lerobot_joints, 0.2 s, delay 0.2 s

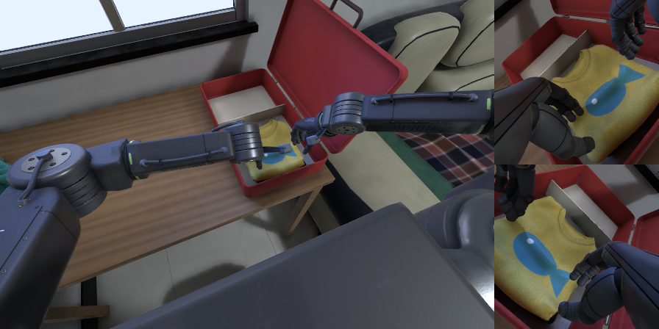R joints 92 84 -119 127 49 -46 55, 410 -314 103, -12 4 -99, 99 10 -12, 30, tips 13 18 104, 18 61 106, 3 61 105, -11 61 102, -23 62 92. L joints 72 -1 -97 95 41 -73 91, 411 -182 103, -16 -15 -98, -95 29 11, 29, tips 12 -19 105, 18 -60 105, 3 -61 105, -10 -61 102, -23 -62 92. Torso joints 717. Base. Head -22 58. Camera 117 -28 612, 49 -20 -85, -37 -93 0
{"right_j1.pos": 91.8, "right_j2.pos": 84.2, "right_j3.pos": -118.7, "right_j4.pos": 126.7, "right_j5.pos": 49.1, "right_j6.pos": -45.8, "right_j7.pos": 54.5, "right_grip.pos": 37, "right_thumb_x.pos": 12.6, "right_thumb_y.pos": 18.0, "right_thumb_z.pos": 104.3, "right_index_x.pos": 17.6, "right_index_y.pos": 60.5, "right_index_z.pos": 105.6, "right_middle_x.pos": 3.4, "right_middle_y.pos": 61.0, "right_middle_z.pos": 105.5, "right_ring_x.pos": -10.6, "right_ring_y.pos": 60.8, "right_ring_z.pos": 102.4, "right_little_x.pos": -23.4, "right_little_y.pos": 62.1, "right_little_z.pos": 91.7, "left_j1.pos": 71.8, "left_j2.pos": -1.0, "left_j3.pos": -96.7, "left_j4.pos": 94.9, "left_j5.pos": 41.0, "left_j6.pos": -72.7, "left_j7.pos": 90.9, "left_grip.pos": 36, "left_thumb_x.pos": 12.4, "left_thumb_y.pos": -18.5, "left_thumb_z.pos": 104.7, "left_index_x.pos": 17.8, "left_index_y.pos": -60.3, "left_index_z.pos": 105.2, "left_middle_x.pos": 3.2, "left_middle_y.pos": -60.7, "left_middle_z.pos": 104.9, "left_ring_x.pos": -10.3, "left_ring_y.pos": -60.8, "left_ring_z.pos": 102.4, "left_little_x.pos": -23.3, "left_little_y.pos": -62.3, "left_little_z.pos": 91.8, "t1.pos": 716.9, "forward.pos": 0.0, "left.pos": 0.0, "turn_left.pos": 0.0, "pan.pos": -22.0, "tilt.pos": 58.0}

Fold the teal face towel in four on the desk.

{"right_j1.pos": 91.8, "right_j2.pos": 83.9, "right_j3.pos": -118.6, "right_j4.pos": 126.9, "right_j5.pos": 48.9, "right_j6.pos": -46.1, "right_j7.pos": 55.0, "right_grip.pos": 37, "right_thumb_x.pos": 12.4, "right_thumb_y.pos": 18.3, "right_thumb_z.pos": 104.2, "right_index_x.pos": 17.6, "right_index_y.pos": 61.2, "right_index_z.pos": 105.4, "right_middle_x.pos": 3.4, "right_middle_y.pos": 60.8, "right_middle_z.pos": 105.4, "right_ring_x.pos": -10.6, "right_ring_y.pos": 60.8, "right_ring_z.pos": 102.3, "right_little_x.pos": -23.3, "right_little_y.pos": 61.5, "right_little_z.pos": 91.7, "left_j1.pos": 71.8, "left_j2.pos": -0.7, "left_j3.pos": -96.6, "left_j4.pos": 95.1, "left_j5.pos": 41.1, "left_j6.pos": -72.7, "left_j7.pos": 90.8, "left_grip.pos": 37, "left_thumb_x.pos": 11.9, "left_thumb_y.pos": -19.0, "left_thumb_z.pos": 104.6, "left_index_x.pos": 18.0, "left_index_y.pos": -60.9, "left_index_z.pos": 105.5, "left_middle_x.pos": 3.2, "left_middle_y.pos": -60.7, "left_middle_z.pos": 104.8, "left_ring_x.pos": -10.4, "left_ring_y.pos": -60.6, "left_ring_z.pos": 102.3, "left_little_x.pos": -23.4, "left_little_y.pos": -62.2, "left_little_z.pos": 91.8, "t1.pos": 716.9, "forward.pos": 0.1, "left.pos": 0.1, "turn_left.pos": 0.0, "pan.pos": -22.0, "tilt.pos": 58.0}
